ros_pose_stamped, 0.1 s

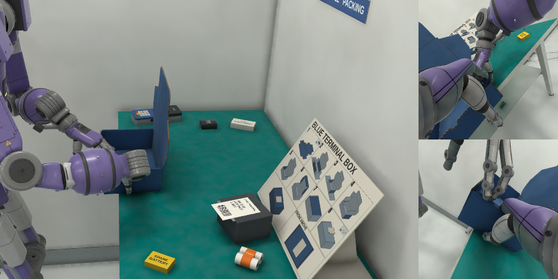R 382 -104 836, 0 22 -98, 0 98 22, 8, tips 14 39 124, 17 61 126, 4 64 125, -13 64 122. L 281 -83 907, 17 -9 -98, -89 42 -20, 96, tips 15 12 123, 21 -104 125, 3 -107 125, -13 -107 121. Base. Camera 337 -1369 1646, 20 87 -45, 98 -19 6
right_pose: {position: {x: 0.3819, y: -0.1039, z: 0.8363}, orientation: {x: -0.001, y: 0.994, z: 0.111, w: 0.000}}
right_gripper: {position: 0.0081}
right_thumb: {thumb_x: 0.0144, thumb_y: 0.0392, thumb_z: 0.1237}
right_index: {index_x: 0.0175, index_y: 0.0611, index_z: 0.1261}
right_middle: {middle_x: 0.0041, middle_y: 0.0636, middle_z: 0.1247}
right_ring: {ring_x: -0.0129, ring_y: 0.0635, ring_z: 0.1219}
left_pose: {position: {x: 0.2808, y: -0.0829, z: 0.9065}, orientation: {x: -0.532, y: 0.841, z: -0.086, w: 0.048}}
left_gripper: {position: 0.0960}
left_thumb: {thumb_x: 0.0147, thumb_y: 0.0122, thumb_z: 0.1229}
left_index: {index_x: 0.0206, index_y: -0.1040, index_z: 0.1248}
left_middle: {middle_x: 0.0034, middle_y: -0.1067, middle_z: 0.1251}
left_ring: {ring_x: -0.0127, ring_y: -0.1073, ring_z: 0.1212}
base: {forward: 0.0000, left: 0.0000, turn_left: 0.000}

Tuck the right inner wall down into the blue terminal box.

right_pose: {position: {x: 0.3820, y: -0.1024, z: 0.8337}, orientation: {x: -0.002, y: 0.994, z: 0.111, w: -0.001}}
right_gripper: {position: 0.0072}
right_thumb: {thumb_x: 0.0153, thumb_y: 0.0403, thumb_z: 0.1236}
right_index: {index_x: 0.0174, index_y: 0.0606, index_z: 0.1260}
right_middle: {middle_x: 0.0041, middle_y: 0.0642, middle_z: 0.1246}
right_ring: {ring_x: -0.0129, ring_y: 0.0643, ring_z: 0.1220}
left_pose: {position: {x: 0.2810, y: -0.0816, z: 0.8971}, orientation: {x: -0.533, y: 0.842, z: -0.068, w: 0.036}}
left_thumb: {thumb_x: 0.0147, thumb_y: 0.0124, thumb_z: 0.1229}
left_index: {index_x: 0.0206, index_y: -0.1053, index_z: 0.1247}
left_middle: {middle_x: 0.0043, middle_y: -0.1046, middle_z: 0.1271}
left_ring: {ring_x: -0.0127, ring_y: -0.1068, ring_z: 0.1216}
